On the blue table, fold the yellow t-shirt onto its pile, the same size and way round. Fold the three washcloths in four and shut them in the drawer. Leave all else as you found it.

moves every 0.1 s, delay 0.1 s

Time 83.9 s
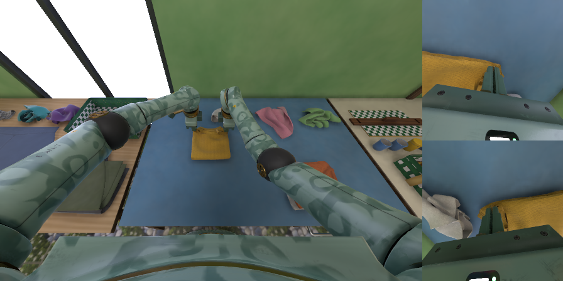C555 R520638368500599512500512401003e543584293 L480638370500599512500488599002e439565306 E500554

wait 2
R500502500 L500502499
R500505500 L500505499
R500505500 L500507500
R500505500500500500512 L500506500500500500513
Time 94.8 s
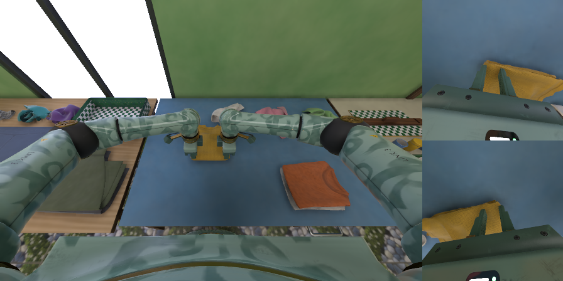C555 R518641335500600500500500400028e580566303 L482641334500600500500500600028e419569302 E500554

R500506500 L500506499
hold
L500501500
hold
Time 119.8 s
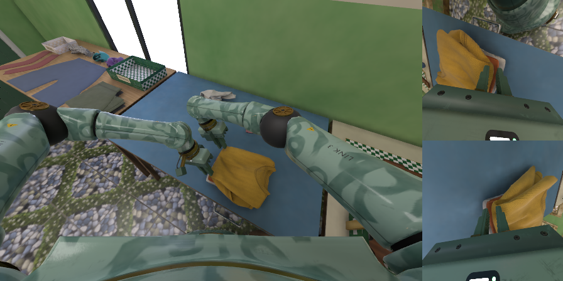C555 R514630339543588480579453462028e541561304 L500630307543588480421548538028e410556303 E500554

R511472496503501510500 L508476495504500510500
R516477494503501510500 L513480492504500510500
R521483490503501509500 L519486489504501510500
R526488488503501508500 L524489488504501509500
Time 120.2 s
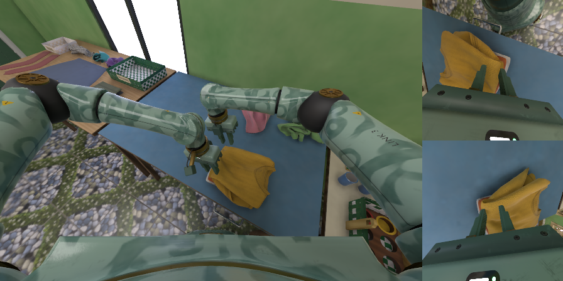C555 R520620338529595486585468459028e562553309 L504621304529594486415533541028e419544309 E500554

R527490487503501508500 L525491487503501508500
R526491487503502508500 L525493487503501507500
R526492487503502507500 L525494487504501507500
R527495487503501507500 L525495486504501507500
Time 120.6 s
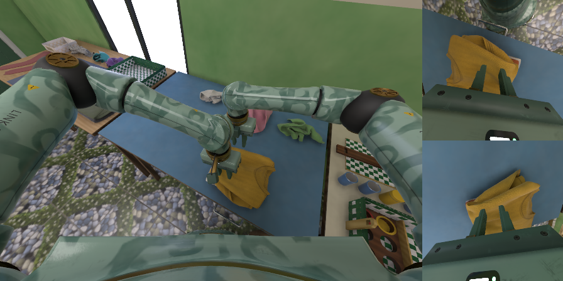C555 R531616333517598491588481456028e583551307 L515618299517598490412520543028e436537312 E500554

R527497486503500507500 L525497486504500506500
R527500487503500506500 L525500486504500506500
R527503487502500506500 L525503486503500506500
R526507488502500506500 L525508486503500506500
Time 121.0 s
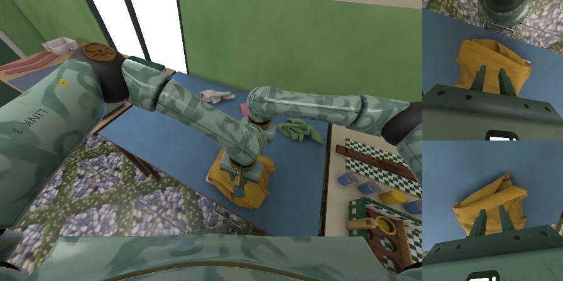C555 R543616327507600496589492455028e601551298 L526618293507600496411508545028e455532310 E500554

R524510488503500505500 L523511488503501505500
R518509491502500504500 L516510491502500503500e522513492
R510506495 L509507494502500502500e510514496
R503503498
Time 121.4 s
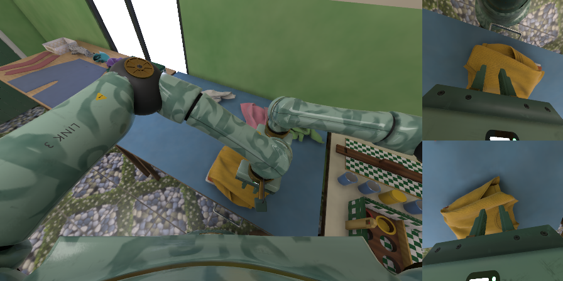C555 R552620323500600500589500455028e613554288 L534622288500600500410500545028e470536306 E500554

R501501499500500500500 L501500499
hold
hold
R500503499 L500503499
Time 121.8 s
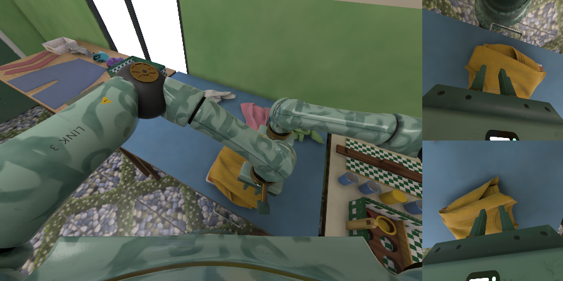C555 R553620323500600500589500455028e615555286 L535622288500600500411500545028e471537305 E500554

R500508499 L501506499e498512500
R501513499 L502510498e497521500
R501516499 L502513498e497525499
R501518498 L501515498e497525498
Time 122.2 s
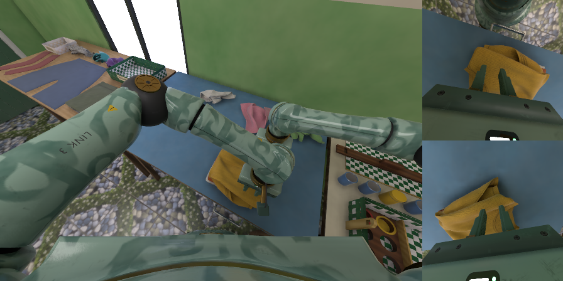C555 R553624322500600500589500455028e614556286 L535626287500600500411500545028e471542305 E500554

R501517499 L501515499e499520497
R501517499 L501516499
R500517499 L500516499e499517497
R500513499 L500513499e497518497
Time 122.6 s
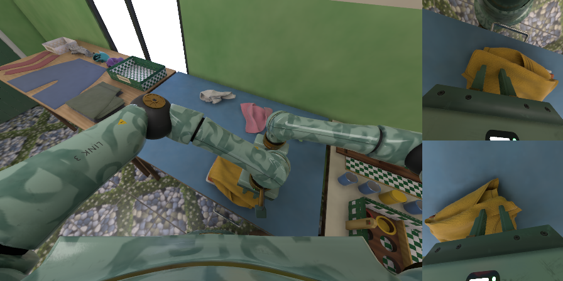C555 R553632322500600500589500455028e614561285 L536633287500600500411500545028e470551304 E500554

R500508500 L499508500e497514498
R500507499 L499506500
L499506500
L499506500499500500500
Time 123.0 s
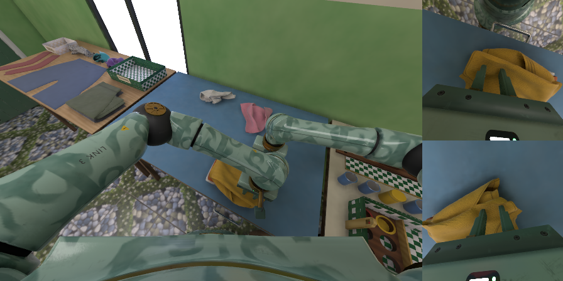C555 R554634323500600501589500455028e613562285 L536634287500600501411500545028e470556304 E500554

hold
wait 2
L498504500
R499506499 L498503500
R499505499 L499502500
